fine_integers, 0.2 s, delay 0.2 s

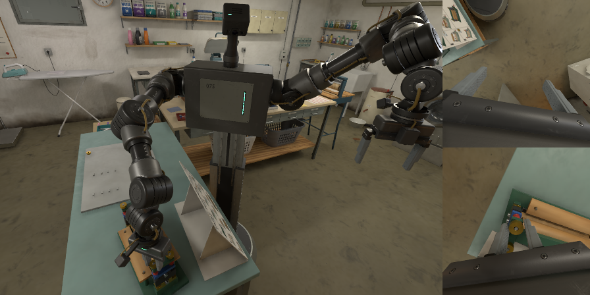R 640 -110 1007, 0 0 -100, -14 -99 0, 31. L 427 486 1356, 0 0 -100, 0 100 0, 110. Base. Camera 980 140 1668, -84 -14 -52, -20 98 5
63962,-10959,100657,31323,-2147,-12,3077,42715,48586,135585,3,-31415,4,11000,0,0,0

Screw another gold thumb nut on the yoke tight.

63990,-11011,100670,28441,13433,-34,3076,42712,48588,135557,1,-31415,11,11000,3,-2,1
